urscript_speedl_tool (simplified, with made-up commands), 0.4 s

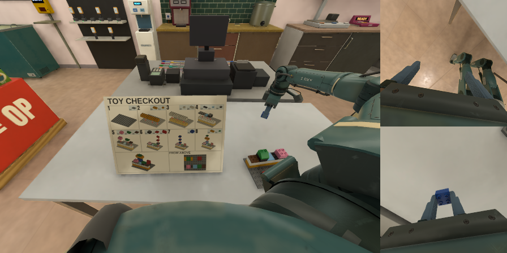R 392 434 534, 0 100 -1, -57 -1 -82, 30. L -462 260 -69, 0 100 0, 88 0 48, 110. Base. Head -29 45. Camera 507, 0 70 71, 100 0 0

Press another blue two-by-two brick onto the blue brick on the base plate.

right: speedl(in_tool([0.000, 0.000, 0.000, 0.00, 0.00, 0.00]), a=5)
right: rq_move(255)
left: speedl(in_tool([0.000, 0.000, 0.000, 0.00, 0.00, 0.00]), a=5)
left: rq_move(0)
set_base([-0.028, 0.069, -0.531])
set_head([0.00, 0.00])
